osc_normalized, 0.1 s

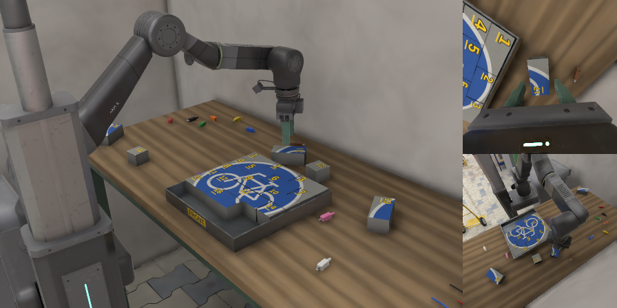R 26 -695 933, 0 0 -100, 69 -72 -1, 60. Camera -1097 134 1555, 79 -44 -43, -52 -85 -7

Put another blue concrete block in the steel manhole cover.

[-0.001, 0.000, -0.066, 0.000, 0.000, 0.000, -0.10]
